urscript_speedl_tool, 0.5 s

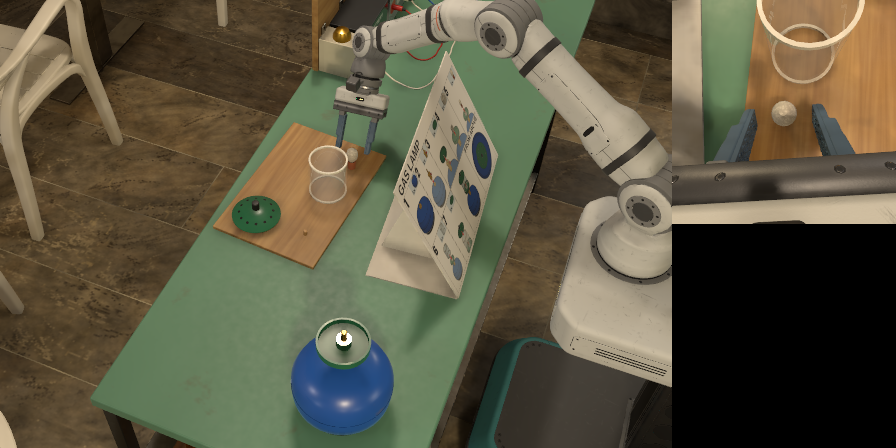R 57 1347 1360, -17 83 -53, -95 1 30, 54. Base. Camera 1414, 1 76 64, 100 -1 0

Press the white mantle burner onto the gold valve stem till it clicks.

speedl(in_tool([-0.001, 0.001, 0.032, 0.00, 0.00, 0.00]), a=5)
rq_move(129)
set_base([0.000, 0.000, 0.000])
